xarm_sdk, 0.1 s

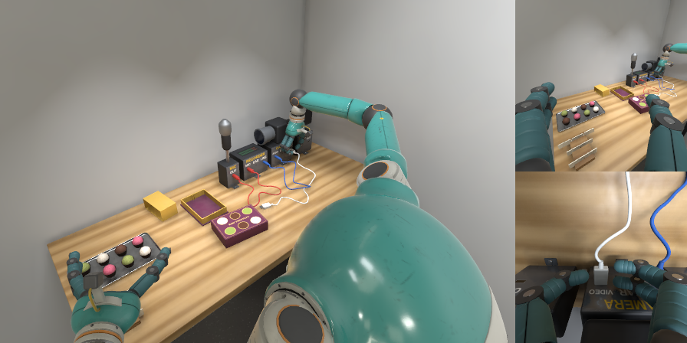R 537 -536 53, 9 -3 -100, 12 99 -2, 31, tips 0 -24 129, 12 24 131, -12 23 131. L 358 301 257, 77 -63 -7, -64 -77 -8, 126, tips 0 75 145, 12 -74 147, -12 -74 147. Base. Camera -73 439 669, 54 -65 -53, -78 -63 -2
right.set_servo_cartesian([537.1, -536.1, 52.7, -179.0, 5.1, 172.9])
right.set_gripper_position(208)
right.move_thumb(0.0, -24.5, 129.4)
right.move_index(11.5, 24.2, 130.5)
right.move_middle(-11.5, 22.7, 130.5)
left.set_servo_cartesian([358.1, 301.1, 256.8, -131.3, -83.9, -88.4])
left.set_gripper_position(850)
left.move_thumb(0.0, 75.1, 145.4)
left.move_index(11.5, -74.1, 146.5)
left.move_middle(-11.5, -74.1, 146.5)
base.move(0.0, 0.0, 0.0)

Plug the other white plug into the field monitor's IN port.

right.set_servo_cartesian([512.4, -530.8, 77.4, -178.6, 5.8, 173.0])
right.set_gripper_position(196)
right.move_thumb(0.0, -23.3, 129.1)
right.move_index(11.5, 22.7, 130.3)
right.move_middle(-11.5, 22.1, 130.4)
left.set_servo_cartesian([357.9, 301.1, 256.8, -131.3, -83.9, -88.4])
base.move(-0.1, 0.0, 0.0)
